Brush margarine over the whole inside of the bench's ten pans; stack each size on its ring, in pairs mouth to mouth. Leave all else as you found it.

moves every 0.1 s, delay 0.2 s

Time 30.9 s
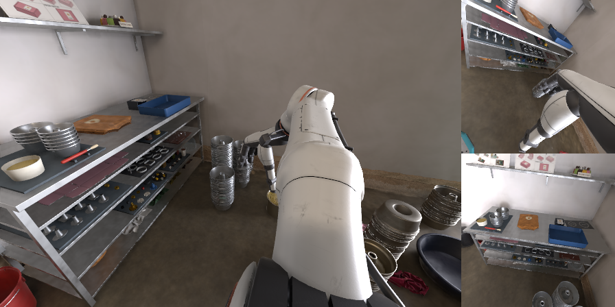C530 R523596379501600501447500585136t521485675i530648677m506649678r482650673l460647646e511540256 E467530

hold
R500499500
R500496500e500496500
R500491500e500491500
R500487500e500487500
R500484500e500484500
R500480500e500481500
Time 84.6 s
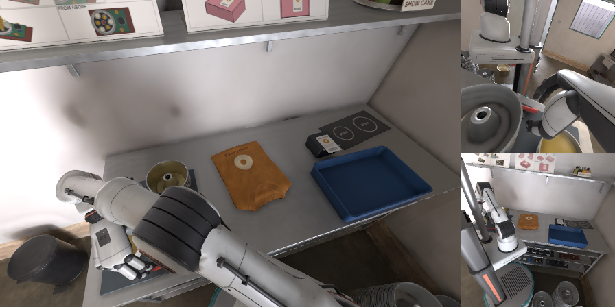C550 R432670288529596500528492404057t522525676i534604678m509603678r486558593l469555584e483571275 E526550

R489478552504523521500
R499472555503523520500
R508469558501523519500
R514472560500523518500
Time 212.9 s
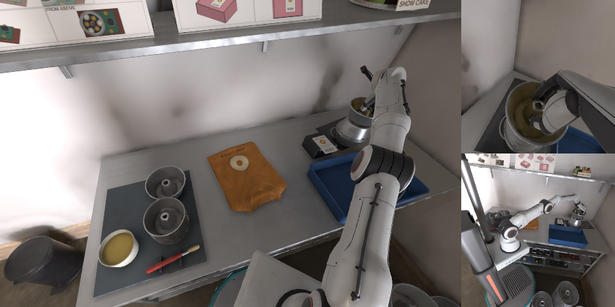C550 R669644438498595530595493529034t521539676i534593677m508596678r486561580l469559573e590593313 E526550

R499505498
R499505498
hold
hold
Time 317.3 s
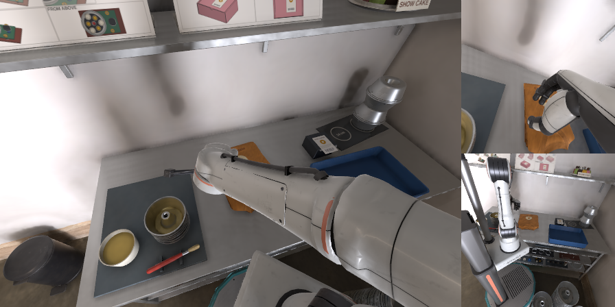C550 R481644344492599508502492600044t522534677i534599678m509599678r486557594l470555584e549531239 E526550

R449501457500487505500
R456501460500489505500
R463501465499490504500
R473501472499492503500
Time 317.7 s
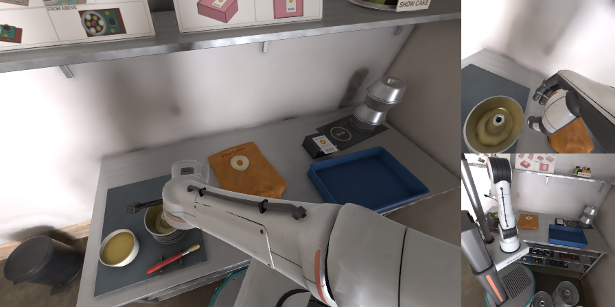C550 R461644328487599508487490599044t522534677i534599678m509599678r486557594l470555584e550531239 E526550

R481501480499494503500
R491500490
hold
hold
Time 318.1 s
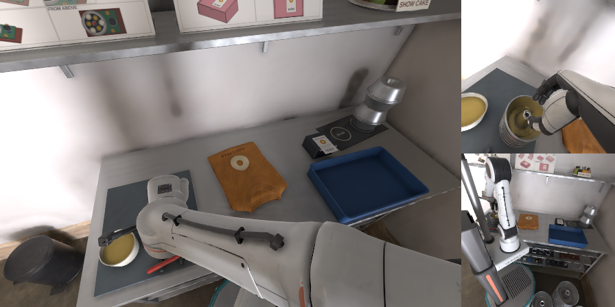C550 R446645314481598507474489596044t522534677i534599678m509599678r486557594l470555584e549531240 E526550

hold
hold
hold
R502500501
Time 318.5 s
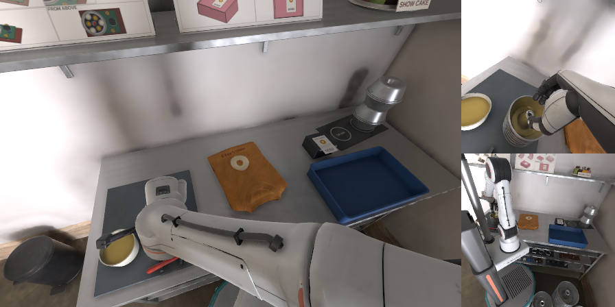C550 R445645313480598506473489596044t522534677i534599678m509599678r486557594l470555584e549531240 E526550

hold
hold
hold
R501508500
R501516500
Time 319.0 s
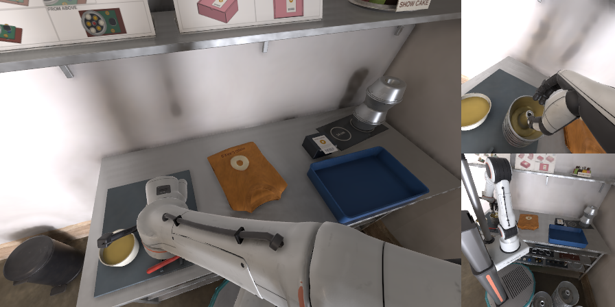C550 R445645313480598506474489596044t522534677i534599678m509599678r486557594l470555584e549531240 E526550

R501521501
R502520501
R502519500
R501517500
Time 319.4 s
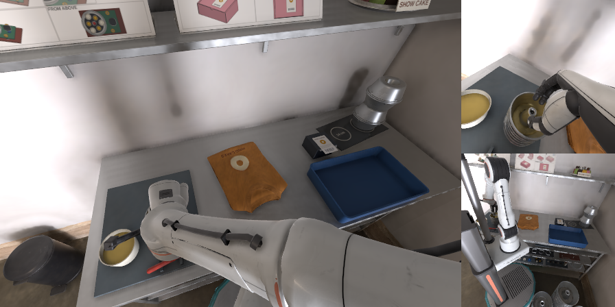C550 R445653314481598505473490596044t522534677i534599678m509599678r486557594l470555584e545531242 E526550

R501515500
R502513500
R502507499
R501502499
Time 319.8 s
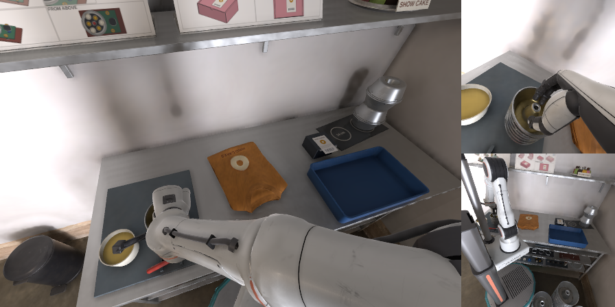C550 R445660314480598505473490596044t522534677i534599678m509599678r486557594l470555584e539532245 E526550

hold
hold
Rt500507500i500496500m500495500
hold
Rt500506500i500496500m500495500
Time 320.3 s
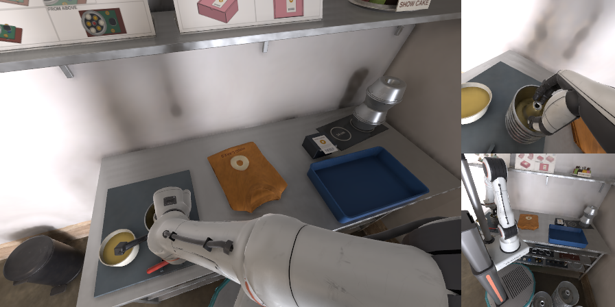C550 R445661314480598505473489596043t522534677i534599678m509599678r486557594l470555584e538532246 E526550

Rt500505500i500495500m500495500
Rt500501500m500495500
Rt500505498i500499499m500498499
Rt501515495i499495498m500495497r500500497l500501498
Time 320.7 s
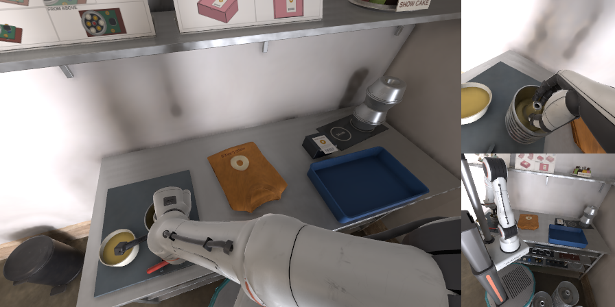C550 R445661314480598505473489596032t522540677i534594678m509593678r486557594l470555584e538532246 E526550

R501500500t502525492i498491497m500490495r500500496l501501496
Rt502527492i498488497m500487495r500500496
Rt502526492i498487497m500486495r500500496l501501496
Rr500500496l501501497
Rt502527491m499485494r500501496l501501497
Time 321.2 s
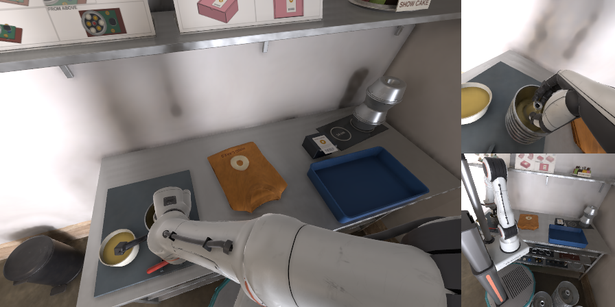C550 R445662314480598505473489596027t522544676i533593677m509592678r486557590l470556581e538532246 E526550

R501494500i498487496r500501496l500501497
R501485500r500501496l500501497
R502477500r499501496l500501497
R502474501r499501497l500501497
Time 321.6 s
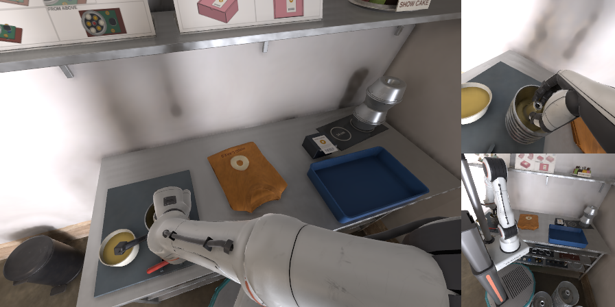C550 R445661314480598505474489596026t522544676i534592678m508592678r486558585l470557577e538532245 E526550

R504473506500501500500
R509475514500503499500t501527491r500502498l500501499
R517479527500506499500
R527485542500509499500
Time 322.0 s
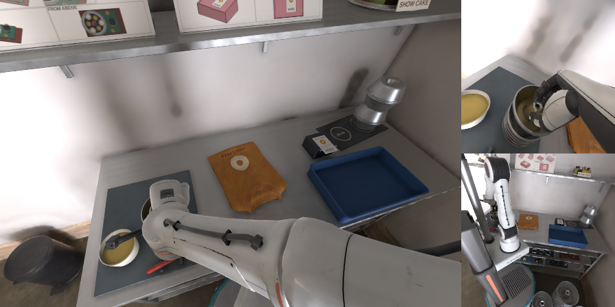C550 R446650315480598506474489596026t522544676i534592677m508592678r486559581l469559573e546531242 E526550

R536489553501511499500
R543491559502512498500
R547494561502513498500
R548497561501513497500
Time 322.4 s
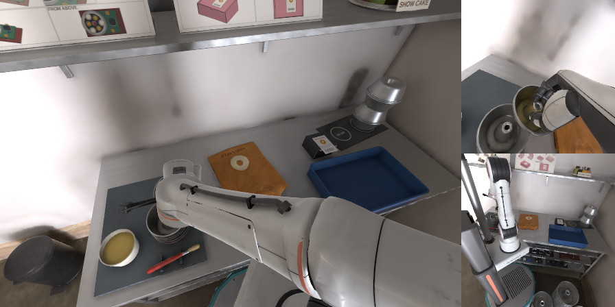C550 R456643331483598508486490598026t522544676i534592677m508592678r486560580l469560572e547531241 E526550

R548500560501513496500
R548502560502513496500
R548505560502512496500
R548508561502511496500
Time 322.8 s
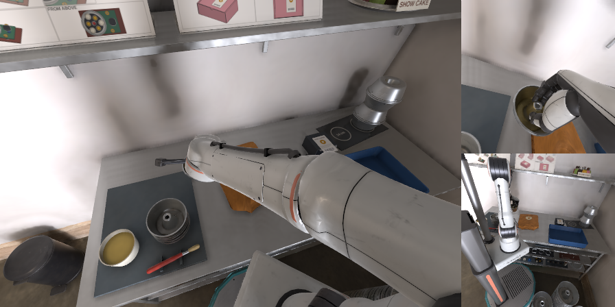C550 R477642358488599510503490599026t522544676i534591677m508592678r486560580l469560572e543531247 E526550

R547510560501510496500
R548512560501510496500
R549513559502509497500
R550514558503509498500
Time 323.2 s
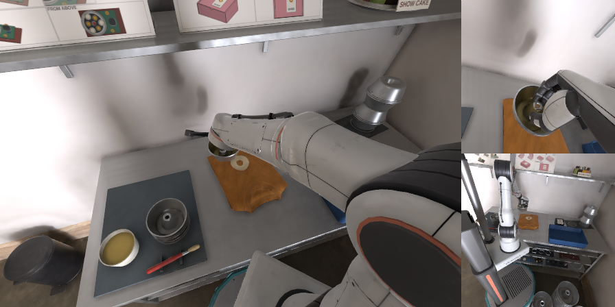C550 R495645381494599512517490598026t522544676i534591677m508592678r486560580l469560572e538534262 E526550

R551513557503509498500
R552512556504510498500
R554509555505510499500
R555505553505509500500
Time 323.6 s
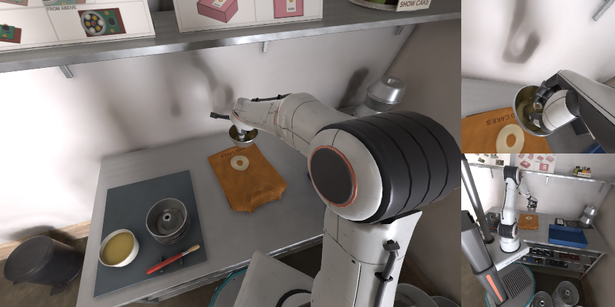C550 R519652409499599512530489595026t522544676i534591677m508592678r486560580l469560572e538542281 E526550

R557500551506509500500
R559496549507510500500
R561491545508511501500
R564486541508511501500
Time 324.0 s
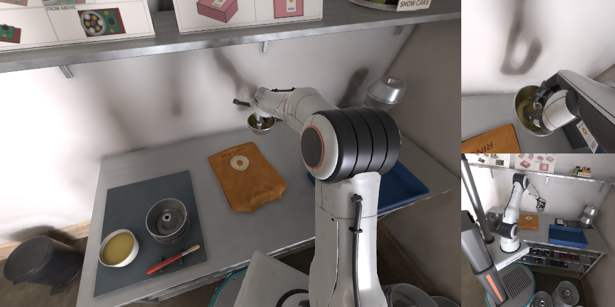C550 R543655432500599516543485589026t522544676i534591677m508592678r486560580l469560572e543552297 E526550

R567483534508511501500
R570483528508512501500
R573486521507512502500
R575491515505512502500
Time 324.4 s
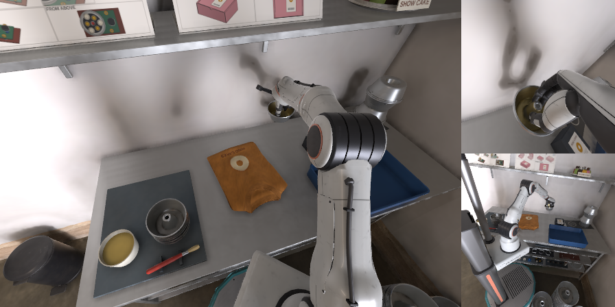C550 R567651449501597523555480581026t522544676i534591677m508592678r486560580l469560572e552562307 E526550

R576499507504512502500
R575508499502511501500
R574517492500511501500
R571524487499511502500
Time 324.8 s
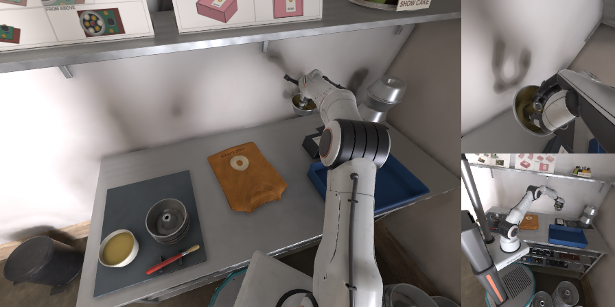C550 R603647457502595530570477567026t522544676i534591677m508592678r486560580l469560572e563572313 E526550

R568531482498510502500
R565536477497510502500
R559537475497509502500t500527491r499501499
R553536474496508502500
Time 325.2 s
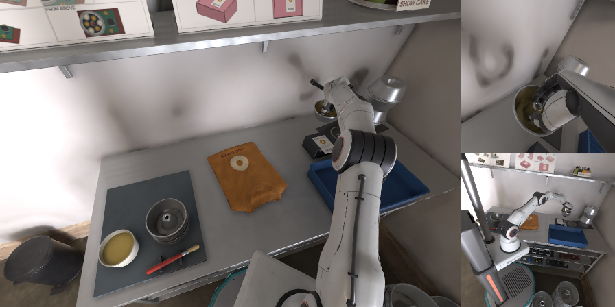C550 R633657452503596527580482557026t522544676i534591677m508592678r486560580l469560572e575583315 E526550

R542531477497506502500
R529523482498505501500
R517513488499503500500
R506504495
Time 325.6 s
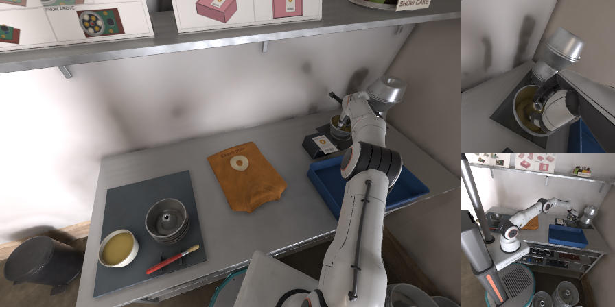C550 R656672441501598522587489548026t521544676i534591677m508592678r485561579l469560572e585594316 E526550

R500500498
R499499499
hold
hold
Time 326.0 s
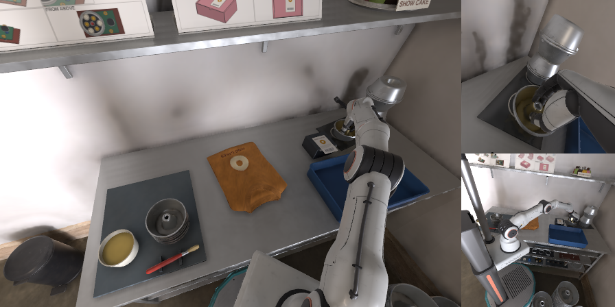C550 R661676439501598521588489546026t521544676i534591677m508592678r485561579l469560572e587596315 E526550

hold
hold
R499498498
R498498497m500484493
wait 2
